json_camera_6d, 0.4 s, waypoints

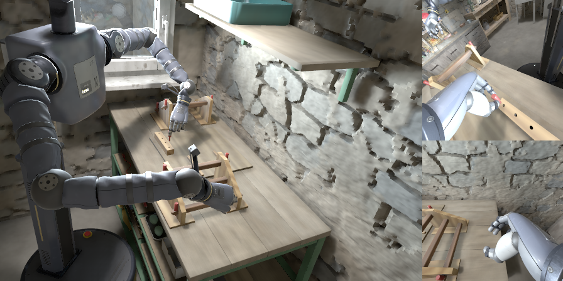R 16 180 1020, -15 43 89, 99 5 14, 36, tips 15 21 124, 24 73 125, 7 72 125, -10 40 66, -21 39 60. L -187 -39 1549, -32 81 50, 3 -52 86, 2, tips 15 -35 124, 16 -60 125, 6 -44 66, -10 -41 59, -21 -40 54. Base. Camera 907, 12 -85 -51
{"right": {"position": [0.016, 0.180, 1.020], "rotation": [-0.017, -0.903, 0.430, 0.989, 0.047, 0.138], "gripper": 0.036, "thumb": [0.015, 0.021, 0.124], "index": [0.024, 0.073, 0.125], "middle": [0.007, 0.072, 0.125], "ring": [-0.010, 0.040, 0.066], "little": [-0.021, 0.039, 0.060]}, "left": {"position": [-0.187, -0.039, 1.549], "rotation": [-0.947, -0.290, -0.137, 0.034, -0.516, 0.856], "gripper": 0.002, "thumb": [0.015, -0.035, 0.124], "index": [0.016, -0.060, 0.125], "middle": [0.006, -0.044, 0.066], "ring": [-0.010, -0.041, 0.059], "little": [-0.021, -0.040, 0.054]}, "base": [0.000, 0.000, 0.000]}

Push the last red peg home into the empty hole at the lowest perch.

{"right": {"position": [0.016, 0.180, 1.021], "rotation": [-0.017, -0.903, 0.430, 0.989, 0.047, 0.138], "gripper": 0.037, "thumb": [0.015, 0.021, 0.124], "index": [0.024, 0.074, 0.125], "middle": [0.007, 0.072, 0.125], "ring": [-0.010, 0.040, 0.066], "little": [-0.021, 0.039, 0.060]}, "left": {"position": [-0.186, -0.047, 1.545], "rotation": [-0.947, -0.290, -0.138, 0.034, -0.516, 0.856], "gripper": 0.000, "thumb": [0.016, -0.041, 0.123], "index": [0.017, -0.055, 0.123], "middle": [0.006, -0.044, 0.066], "ring": [-0.010, -0.041, 0.059], "little": [-0.021, -0.040, 0.053]}, "base": [0.000, 0.000, 0.000]}
